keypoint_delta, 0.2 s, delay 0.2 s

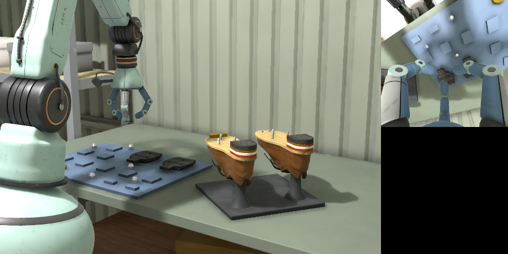R -179 339 1558, 0 100 -1, 6 1 100, 38, tips 0 -27 133, 23 13 133, -23 14 133. Base. Camera 1295, 0 23 97, 100 1 0

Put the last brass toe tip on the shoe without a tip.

R409524530471500505528500497t500500500i500499500m500499500
